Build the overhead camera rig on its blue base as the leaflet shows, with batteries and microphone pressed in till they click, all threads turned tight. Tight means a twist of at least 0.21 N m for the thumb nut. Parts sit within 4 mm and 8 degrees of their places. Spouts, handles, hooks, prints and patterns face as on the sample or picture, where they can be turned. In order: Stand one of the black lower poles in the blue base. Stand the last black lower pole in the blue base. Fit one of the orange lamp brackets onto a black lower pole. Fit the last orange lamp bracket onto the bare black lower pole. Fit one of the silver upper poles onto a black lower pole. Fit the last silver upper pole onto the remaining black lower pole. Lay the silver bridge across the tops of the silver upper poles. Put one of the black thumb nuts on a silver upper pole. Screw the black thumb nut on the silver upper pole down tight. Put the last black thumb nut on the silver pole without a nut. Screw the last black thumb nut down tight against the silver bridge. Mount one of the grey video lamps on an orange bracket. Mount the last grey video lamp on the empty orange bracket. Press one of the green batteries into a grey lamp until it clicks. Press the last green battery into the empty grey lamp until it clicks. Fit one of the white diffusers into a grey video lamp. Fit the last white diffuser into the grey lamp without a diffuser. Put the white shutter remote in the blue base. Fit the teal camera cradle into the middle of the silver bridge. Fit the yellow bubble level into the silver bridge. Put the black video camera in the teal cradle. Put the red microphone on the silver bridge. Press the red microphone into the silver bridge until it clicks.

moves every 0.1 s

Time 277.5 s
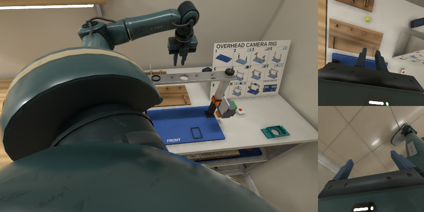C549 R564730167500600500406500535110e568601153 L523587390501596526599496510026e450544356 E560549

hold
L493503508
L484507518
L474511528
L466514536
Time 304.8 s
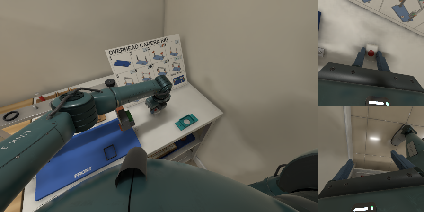C549 R580730269500600500434500425110e596601267 L494637360485596521580499560033e448565300 E491549

L500490500
L500480499
L500473490
L500472478500501500500
L500477462500503500500
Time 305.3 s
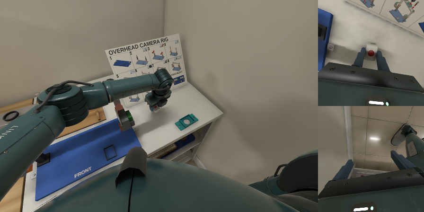C549 R580730269500600500434500425110e596601267 L494628357485596522580499560033e440560302 E491549

L500485447499504500500
L500490440499505500500
L499491439499505500500
L494491439499505501500
L485491442499504501500
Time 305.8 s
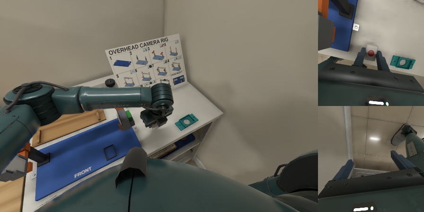C549 R580730269500600500434500425110e596601267 L494620327487596523585499553033e425559300 E491549

L470492452499503500500
L455493463499502500500e454493486
L446493475
L441495484
L440502489
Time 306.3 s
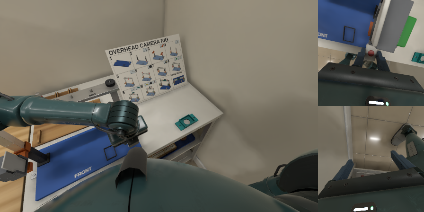C549 R580730269500600500434500425110e595601267 L469616306488597523587499549033e400556291 E491549

L443510492
L456521494
L470528497
L485527500e492506489
L495520501
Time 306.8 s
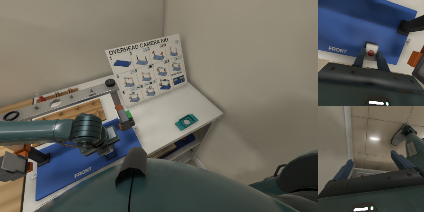C549 R581730269500600500434500425110e596601267 L448627304488597523587499549033e383557275 E491549

L500511500
hold
hold
hold
hold
L501504499500501501500
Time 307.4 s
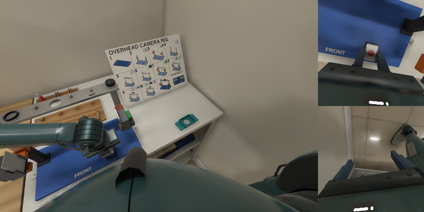C549 R580730269500600500434500425110e596601267 L448630304488597523587499549033e383559275 E491549

L501508498
L500509498
L500508499
L500507500
L500506500
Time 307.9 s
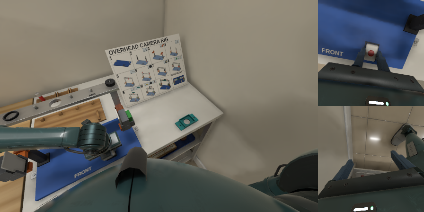C549 R580730269500600500434500425110e596601267 L448634303487597523588500548033e384561275 E491549

hold
L500501500
hold
hold
L500501500500500500515
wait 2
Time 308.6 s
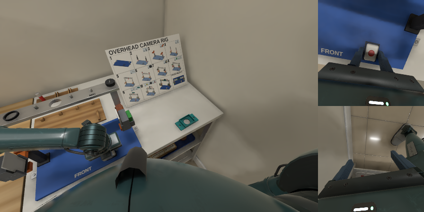C549 R580730269500600500434500425110e596601267 L448635303488597523588500548048e384561275 E491549

hold
L501495499
L501486497
L503479495500503500500
L507476494500508499500
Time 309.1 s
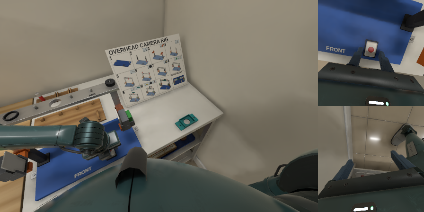C549 R580730269500600500434500425110e596601267 L449629302488597523588500547048e383559275 E491549

L515477495500514498500
L526480498500521497500e507487512
L534486499500526497524
L537491499500529497500
L537495500502530497500
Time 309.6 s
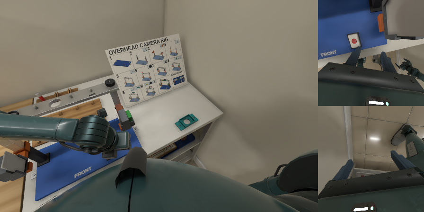C549 R580730269500600500434500425110e596601267 L466620300505597525600494501062e387554281 E491549

L536498500503530496500
L535500500504529496500
L535500500506529496500e515498512
L536500502507529497500e516496514
L536500506508529497500e517497513
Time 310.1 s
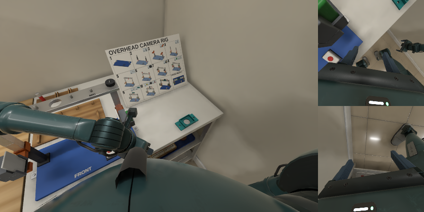C549 R580730269500600500434500425110e596601267 L483619300524593527587491452072e396554289 E491549

L536499511509528496500e515498511
L536499518510527496500e518495512
L536499526510524497500
L536498533507517498500
L536498539504510499500
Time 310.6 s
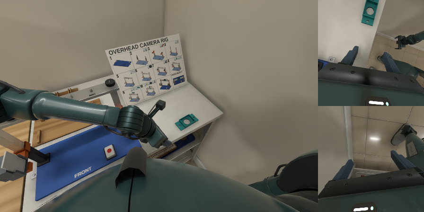C549 R580730269500600500434500425110e596601267 L505619314542587526555499417072e408552296 E491549

L538498544
L539499546e541499514
L539501545e545499512
L534507538
L527516528
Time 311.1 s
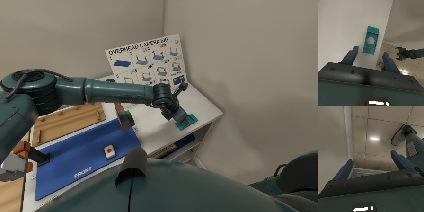C549 R580730269500600500434500425110e596601267 L524620335542587526553500415072e430552303 E491549

L519521518
L512520509
L505515504
L502507502
hold
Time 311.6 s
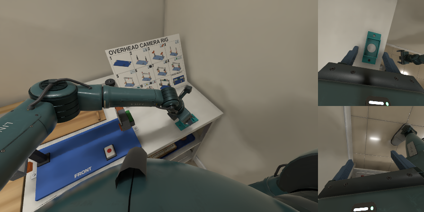C549 R580730269500600500434500425110e596601267 L531628340542587527554500416072e439558302 E491549

hold
hold
hold
L503509500
L507517501
L510519502500501500500
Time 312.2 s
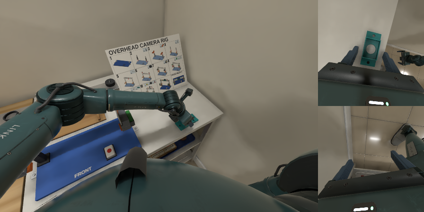C549 R580730269500600500434500425110e596601267 L533633341542587527553500415072e441560302 E491549

L509518504
L506514504
L504509503
L502504502
hold
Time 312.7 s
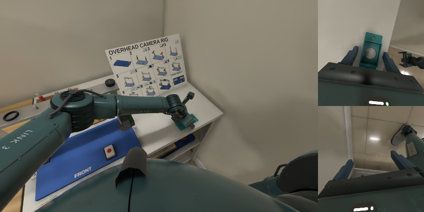C549 R580730269500600500434500425110e596601267 L535638342543586527553500415072e446564300 E491549

hold
L500500500500500500460
L500500500500500500460
L500500500500500500460
L500500500500500500460
L500500500500500500460
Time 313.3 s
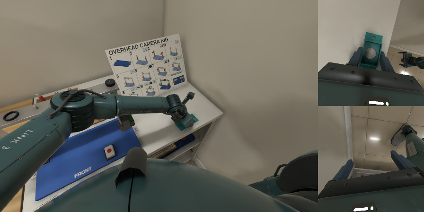C549 R580730269500600500434500425110e596601267 L535638342543586527553500415049e446564300 E491549

L500500500500500500490
L500500500500500500490
L500500500500500500490
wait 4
L500491500
L500480500
L499471500
L497464499
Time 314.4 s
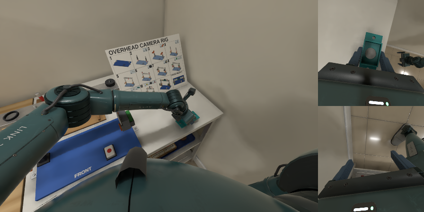C549 R580730269500600500434500425110e596601267 L535631342543586527553500415049e444560302 E491549

L493454498
L490447497
L488444496e481466504
L487442495499501500500e481466502
L486441496e481467499
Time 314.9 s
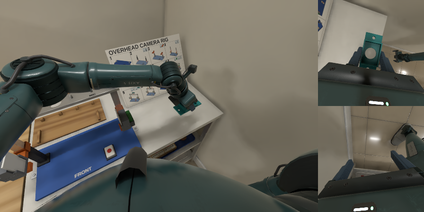C549 R580730269500600500434500425110e595601267 L530602340543587526553500415049e434544304 E491549

L485442496500501500500e480468497
L482444494e478470495
L478447492500501500500e476473493
L468454490
L458463487
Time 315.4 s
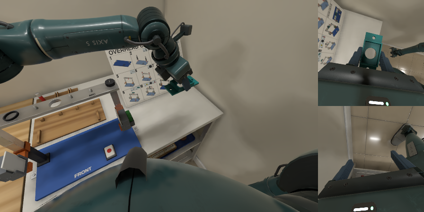C549 R580730269500600500434500425110e596601267 L517573337543586526552500414049e421528301 E491549

L450475485500501500500
L446487483
L444496483
L443501483499501500500
L442503482
